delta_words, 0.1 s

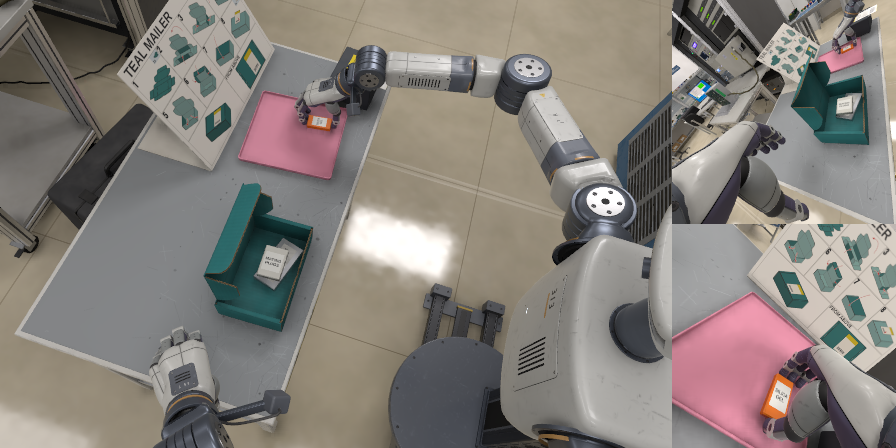R 25 975 773, -1 100 0, -98 -1 17, 59, tips 15 6 124, 21 80 126, 4 80 125, -12 77 122, -28 80 109. L -147 770 126, -5 99 10, 40 11 -91, 86, tips 15 4 124, 21 -98 125, 4 -97 125, -12 -98 121, -28 -98 106. Base. Camera 994, 6 89 44, 100 -7 0

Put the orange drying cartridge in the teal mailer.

R down 1 close 17t500511500i500495499m501500500r500498500l500498500 L right 0 close 1t500500500i500500500m500500500r500499500l500501500
